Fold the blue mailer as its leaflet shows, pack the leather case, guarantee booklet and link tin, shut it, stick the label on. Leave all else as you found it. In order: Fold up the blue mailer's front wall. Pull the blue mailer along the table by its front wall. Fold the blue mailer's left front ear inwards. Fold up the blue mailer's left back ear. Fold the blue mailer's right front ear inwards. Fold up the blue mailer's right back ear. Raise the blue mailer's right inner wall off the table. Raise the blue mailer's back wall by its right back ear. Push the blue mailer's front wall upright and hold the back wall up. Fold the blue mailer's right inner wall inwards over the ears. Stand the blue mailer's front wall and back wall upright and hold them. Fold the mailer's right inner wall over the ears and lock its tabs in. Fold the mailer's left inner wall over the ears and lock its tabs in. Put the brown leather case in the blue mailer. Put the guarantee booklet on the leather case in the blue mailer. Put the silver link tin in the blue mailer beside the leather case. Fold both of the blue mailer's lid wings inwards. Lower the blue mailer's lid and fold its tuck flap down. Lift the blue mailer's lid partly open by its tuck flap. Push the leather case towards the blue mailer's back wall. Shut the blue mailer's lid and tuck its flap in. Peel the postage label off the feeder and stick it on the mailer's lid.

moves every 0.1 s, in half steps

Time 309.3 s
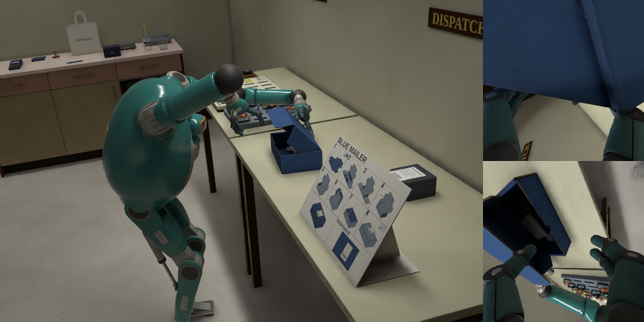C525 R490682723541587526410536524083t500449646i512549647m488549647e480607637 L550696747502528404542587526111t500565645i512437647m488437647e477677822

R500500500
hold
Lt500499501
hold
R500500502 Lt500499500
hold
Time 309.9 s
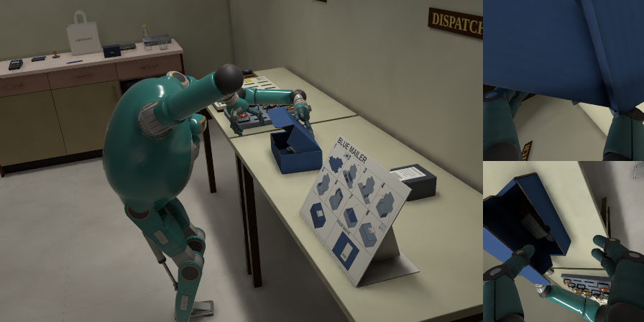C525 R490682723541587526410535524090t500446646i512553647m488552647e480607637 L550696747502528404542587526111t500565646i512437647m488437647e477677822

hold
hold
R508486515486484484500t500509500i500492500m500493500
R518472532471468465500t500513500i500488500m500489500
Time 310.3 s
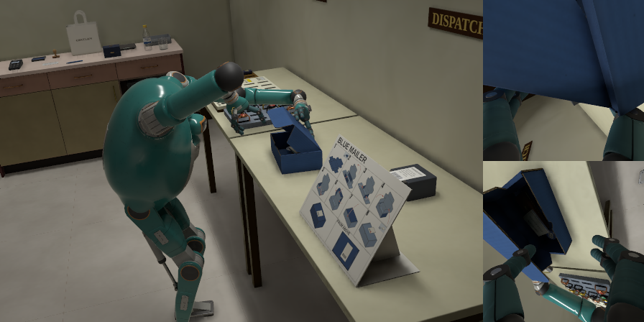C525 R492680725547585524411544514082t500450646i512549647m488549647e480606640 L550696747502528404542587526111t500565646i512437647m488437647e477677822

R528472545466464456500i500488500m500489500
R538484547470466454500i500490500m500490500
R554504556478470452500t500503500i500495500m500495500e513496585
R562524557486476453500t500504500i500497500m500496500 Lt500499500
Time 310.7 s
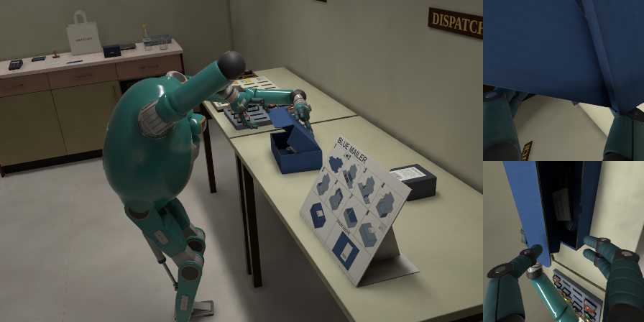C525 R502678737568570523432572483063t500459646i512538647m488539647e482601657 L550696747502528404542587526111t500565646i512437647m488437647e477677822

R545540536495480460500t500500499i500496499m500495499 L498502502499502496500t500495501i500503501m500503501
R522550511504484469500t500508499i500490499m500490499 L495504505499506490500t500490502i500507501m500507501
R508552497509484475500t500504500i500497500m500497500 L492504503500508488500t500485502i500511502m500511502
R505548495509486479500t500501500i500503500m500503500 L492504503501508490500m500509501
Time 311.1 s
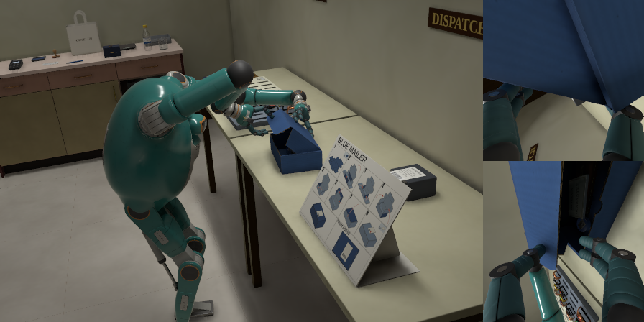C525 R507688740578552534453585479052t500464645i512532646m488532647e488611665 L549697748500527404549584524094t500556647i512443648m488445648e477678822

R506540497508488483500 L494502503501506490500t500493500i500505500m500504500
R508536501506492487500 L494504501499506490500t500498500i500502500m500500499
R510536501 L492506501500506488500t500501499i500499499m500497499
R510540501500500500500 L492506503500506486500t500505499i500495499m500494499
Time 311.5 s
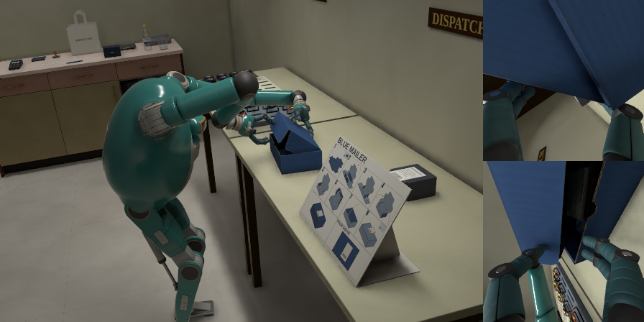C525 R508695740580544540460590480058t500462645i512537646m488537646e492621666 L548697748498528404557579522092t500554647i512445648m488445648e477678821

R508540501497504506500 L492508503500508486500t500508499i500494499m500493499
R506540501495506511500 L492508501500508486500t500507499i500495499
R506532501496508513500t500500501 L494506501500508484500t500505499i500496499
R504526501496508513500 L494508503502506484500t500502499i500499499m500499499
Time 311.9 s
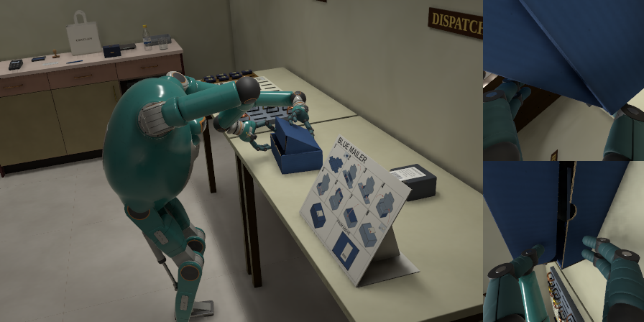C525 R508702741579550536454587480058t500462645i512537646m488537646e493626668 L547699749496528404567572518106t500562645i512439647m488440647e476679821

R504520501495506509500 L494508503502506484500
R502516500 L494508503500506482500t500499500i500501500m500501500e497500506
R500510498 L494510503500506484500i500501500
R494502499501502504500e499494506 L494510503502506484500t500497500
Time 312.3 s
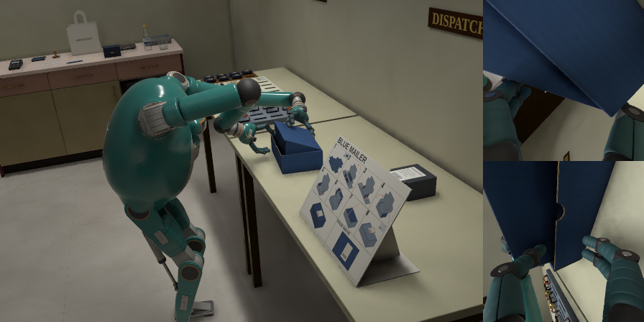C525 R508706740578553534452585479055t500465646i512537646m488537646e493628670 L546700749495529404576564515105t500562645i512439646m488440647e475680822

R480494499497508510500 L495510505502506484500i500502500m500501500
R466484498494512519500t500495500 L495512505502506484500t500493501i500506501m500505501
R462470499489512528500 L493512505503506479500t500488502i500510502m500509501
R462464499488508534500t500499499 L493514505503508475500t500486502i500512502m500511501
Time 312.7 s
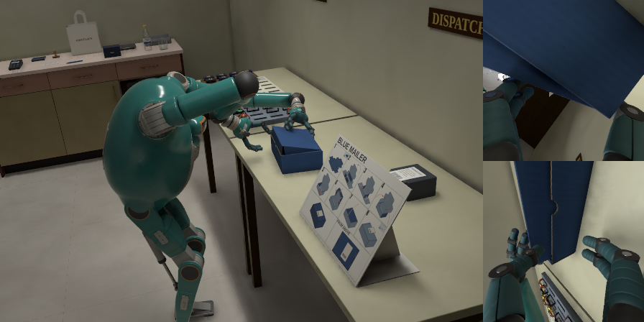C525 R501703739573563526440577478059t500461646i512537646m488537646e492623671 L545702749496530405583554513098t500558646i512440647m488445647e475681823

R470470500491504527500 L495516505503506473500
R482482498496502517500t500501500 L494516501503506473500t500488500i500512500m500506500
R492492499499502508500 L494514501503504475500t500489500i500511500m500505500
L496512501501502480500t500493500m500503500
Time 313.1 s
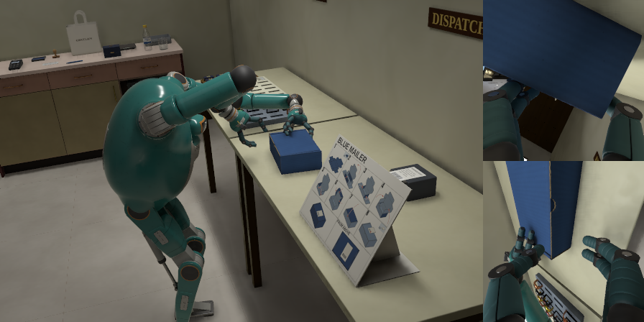C525 R497699739564574521430567477058t500462645i512537646m488537646e490617669 L544705750498532405593536511081t500549647i512447647m488454648e473683824

Lt500495499i500507500m500501499
Lt500497499
Lt500498499i500506500m500498499
Lt500499500i500505500m500497500
R503496496498500502500t500504500i500496500m500496500 L499506504502500500500t500499500i500504500m500497500
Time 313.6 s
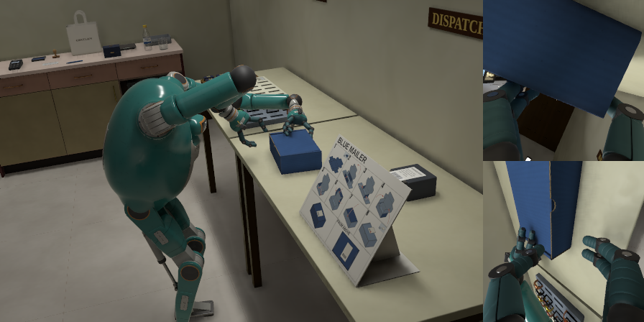C525 R497699739564574521430567477058t500462645i512537646m488537646e490617669 L544704750499532405593534510082t500550646i512447647m488454647e472684825

R520480465497506510500t500512500i500488500m500488500 L500498514502498512500t500504501i500499501m500494501
R540462432497512521500t500512500m500488500 L500484528501496522500t500501500i500504500m500504500
R548452417495514525500t500512500i500489500m500488500 L500464546505496509500t500499500i500511500m500511500e494468531
R549452415495514525500t500502500i500499500m500498500 L498452563511500489500m500510499e488458544
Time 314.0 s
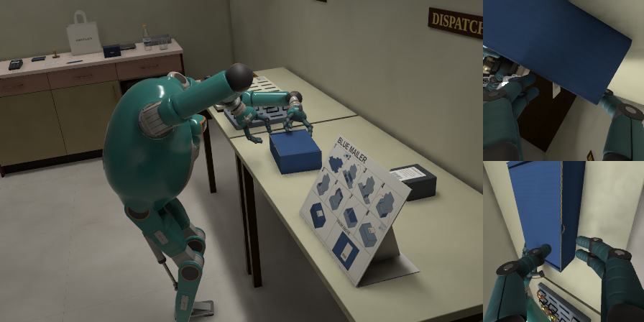C525 R504692727555582515420557480034t500474646i512526646m488525647e486610652 L544701756498534406590542513081t500551646i512452647m488455647e472680828

R554458416495514521500t500510497i500493498m500493498 L496450575516504466500i500511500m500511500e478458551
R558468416494512515500t500504500i500496500m500495500 L494452575522508451500t500501500i500512500m500512500
R564482419494510503500 L491454568532510449500i500512500m500512500
R573494422495510493500i500498501 L487456554543510456500i500505500m500505500
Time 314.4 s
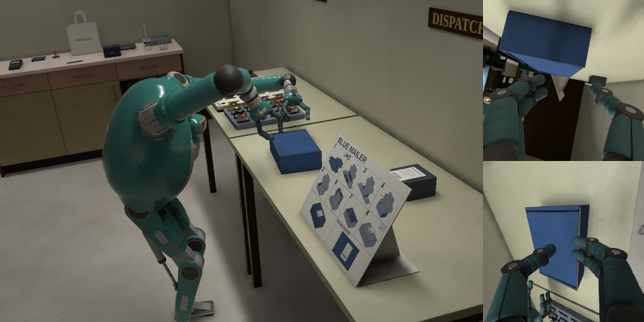C525 R516685709548588507414548486024t500480645i512521646m488519646e479608634 L542691772506549413599510513067t500552646i512466647m488469647e466671839

R575504426496510482500t500507498i500495499m500495499 L482460529551510473500i500505500m500506500
R580510429495508476500t500501500i500498500m500500501 L478470503559506490500i500506500m500506500
R580514431495506474500t500499500m500501500e492520471 L476480485563502504500e527422488
R580514431495506474500t500497501i500501501 L477484477564500510500i500506500m500506500
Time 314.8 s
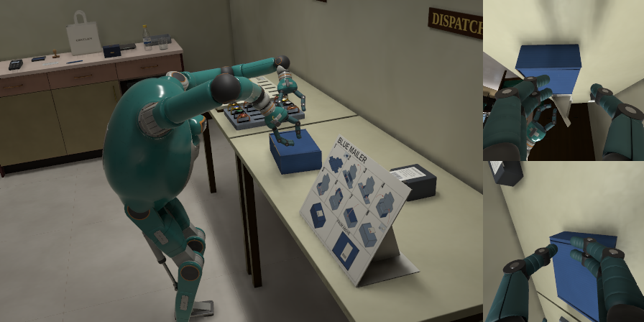C525 R534686694560580501421560489020t500482645i512519646m488518647e477612626 L538685775509580440600495508061t500552646i512472647m488476647e467656842

R578514431495506474500m500501500 L477484475564498512500i500506500m500506500
R578514431495508474500 L476488473562498512500i500506500m500506500
R580512429495508474500 L479488475556498511500i500506500m500506500
R578514431497506474500 L483490478547498508500i500506500m500506500
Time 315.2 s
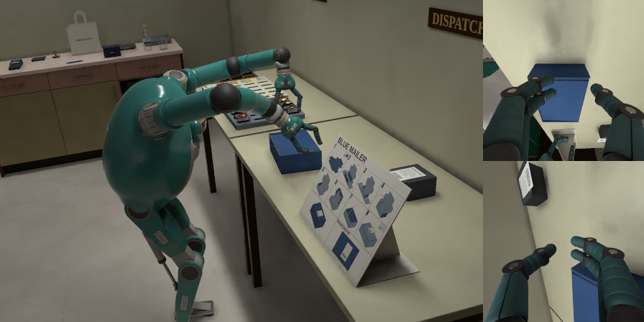C525 R552689680574567495433574491022t500480645i512519647m488519647e476619621 L533682770503598482600499508054t500552646i512479647m488482647e478644830

R578514431497506474500 L488494485535498506500i500506500m500506500
R578514431495506474500 L493496491523498503500i500506500m500506500
R578512433495506474500 L496498497510500503500i500506500
R578512433495506474500e512538500 Li500506500
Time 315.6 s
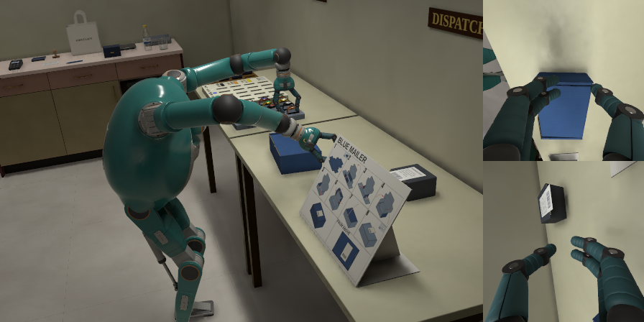C525 R568691667584554491446583492022t500480645i512519647m488519647e477627618 L531681769500600500600500510048t500552646i512485647m488488647e482640823

R578512433495506474500e512540502 Lt500493500i500503499m500503499
R576512436495506474500e515546506 Lt500494500i500502500m500500499
R571512440497506476500e515546510 Lt500494500i500501500
R560510450497504480500 Lt500495499m500499500
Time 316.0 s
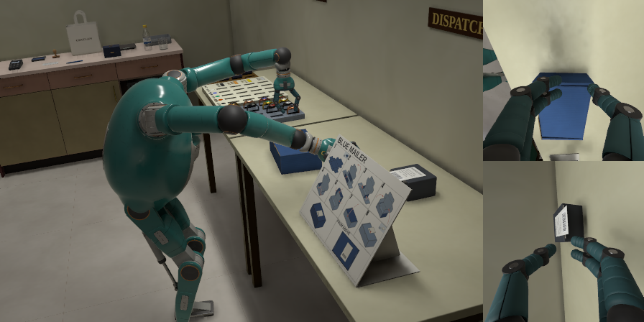C525 R587694651592535485463593492022t500480645i512519647m488519647e480636620 L531681769500600500600500509039t500546646i512489647m488490646e482640823

R544506464498502486500 Lt500496500
R525504479499502492500 Lt500495500
R511502491 Lt500495500
R502500500500500498500 Lt500495500
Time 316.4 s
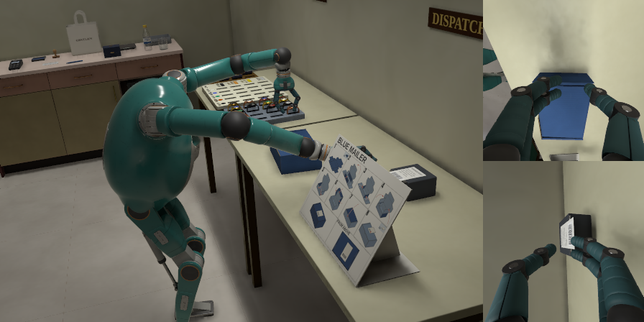C525 R594695646594529483470595492022t500480645i512519647m488519647e482641621 L531681769500600500600500509033t500540646i512490647m488490646e482640823

Lt500495500
R500500500 Lt500495500
Lt500495500
Lt500495500
